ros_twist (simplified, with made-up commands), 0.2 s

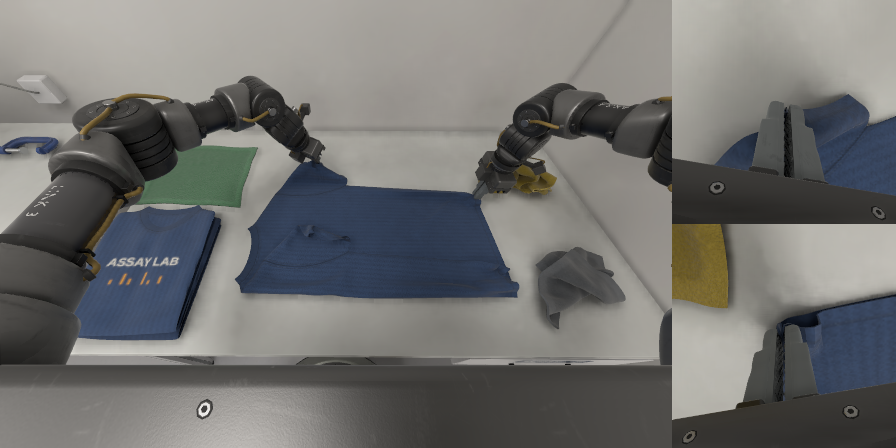R 624 -430 795, 9 0 -100, -100 0 -9, 4. L 730 65 840, 45 -28 -85, -53 -85 0, 3. Base. Head 0 55. Camera 123 0 1351, 57 0 -82, 0 -100 0

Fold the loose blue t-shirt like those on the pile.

right_twist: {linear: {x: -0.027, y: -0.002, z: 0.022}, angular: {x: 0.02, y: -0.11, z: 0.00}}
right_gripper: {position: 0.000}
left_twist: {linear: {x: -0.100, y: 0.004, z: 0.091}, angular: {x: 0.00, y: 0.00, z: 0.00}}
left_gripper: {position: 0.000}
cmd_vel: {linear: {x: 0.000, y: 0.000}, angular: {z: 0.00}}
head: {pan: 0.00, tilt: 0.00}
